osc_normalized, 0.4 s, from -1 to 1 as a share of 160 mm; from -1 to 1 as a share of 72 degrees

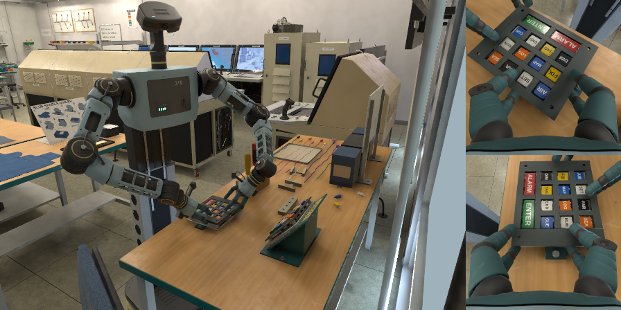R 309 -43 43, -17 65 -74, 97 25 0, 78, tips 19 -47 131, 19 47 131, -19 47 131, -19 -47 131. L 342 104 42, -44 -50 -74, -75 66 0, 78, tips 19 47 131, 19 -47 131, -19 -47 131, -19 47 131. Base. Camera 1206 -708 703, -68 65 -35, 70 72 -1

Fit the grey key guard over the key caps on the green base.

[0.000, 0.002, -0.038, -0.007, 0.000, 0.000, -0.40, 0.000, 0.000, 0.000, 0.000, 0.000, 0.000, 0.000, 0.000, -0.007, 0.000, 0.000, 0.000, 0.000, 0.000, -0.037, 0.000, 0.000, 0.000, -0.41, 0.000, 0.000, 0.000, 0.000, 0.000, 0.000, 0.000, 0.000, 0.000, 0.000, 0.000, 0.000, 0.000, 0.000, 0.000]
